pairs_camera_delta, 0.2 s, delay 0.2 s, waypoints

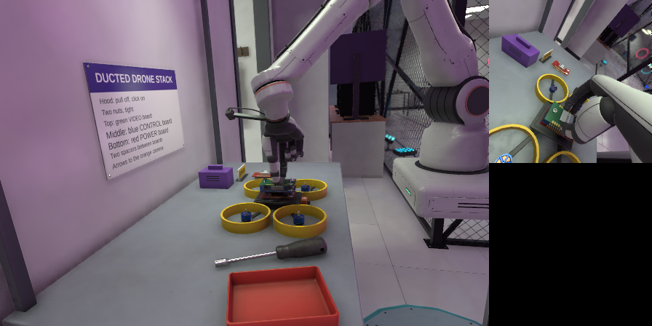R 100 37 864, 8 96 27, 27 -28 92, 30, tips 21 39 176, 33 88 178, 9 94 177, -14 57 92, -30 56 83. Base. Camera 1215, -8 -97 -25

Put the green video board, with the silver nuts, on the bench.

position x=-1 y=+0 z=+0 rotation rx=+0.1 ry=+0.4 rz=+0.0 grip=-17 thumb thumb_x=+1 thumb_y=+12 thumb_z=-3 index index_x=-1 index_y=-7 index_z=-2 middle middle_x=+0 middle_y=-4 middle_z=-1 ring ring_x=+0 ring_y=+0 ring_z=-4 little little_x=+1 little_y=+1 little_z=-4 | base forward=+0 left=+0 turn_left=+0.0
